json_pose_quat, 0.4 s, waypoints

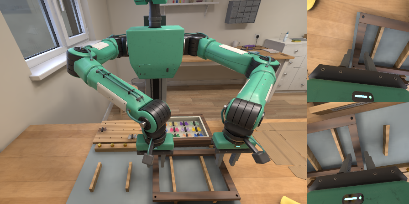R 710 -10 79, 0 0 -100, 0 -100 0, 36. L 711 229 81, -1 0 -100, 0 -100 0, 36. Base. Camera 1024 -3 528, -85 -2 -53, 0 100 -3
{"right": {"position": [0.710, -0.010, 0.079], "rotation": [0.001, 1.000, 0.001, -0.002], "gripper": 0.036}, "left": {"position": [0.711, 0.229, 0.081], "rotation": [0.001, -1.000, -0.001, 0.004], "gripper": 0.036}, "base": [0.000, 0.000, 0.000]}

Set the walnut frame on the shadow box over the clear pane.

{"right": {"position": [0.709, -0.010, 0.052], "rotation": [0.001, 1.000, 0.000, -0.001]}, "left": {"position": [0.709, 0.230, 0.054], "rotation": [0.002, -1.000, -0.001, 0.003]}}
